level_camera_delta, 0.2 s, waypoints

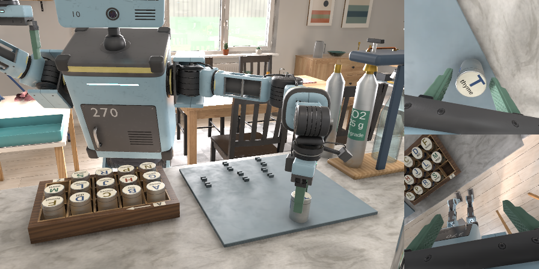R -495 115 896, 0 100 0, -100 0 3, 110. L 251 442 719, 0 100 0, -40 0 -92, 68. Base. Camera 505, 0 35 94, 100 -1 0

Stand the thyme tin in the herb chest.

R500500500 L500500500500499500469 B500500500
